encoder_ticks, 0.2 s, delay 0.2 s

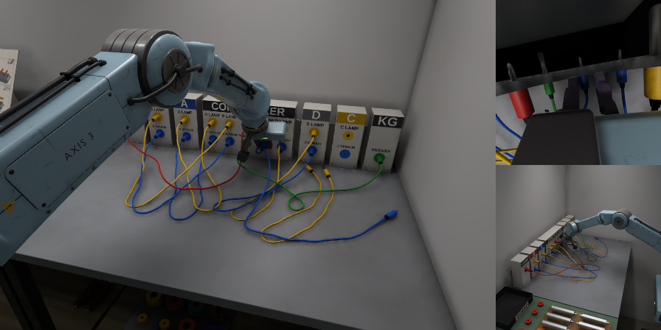R joints 12 64 -2 55 4 32 -31, 838 -157 874, 57 -5 -82, 1 -100 7, 21. Torso joints 494. Base. Camera 40 -319 1238, 86 21 -47, 25 -97 1
2180,2771,2027,2673,2095,2407,1695,21,494,0,0,2048

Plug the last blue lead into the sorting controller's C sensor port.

2186,2681,2035,2785,2100,2381,1694,21,494,0,0,2048
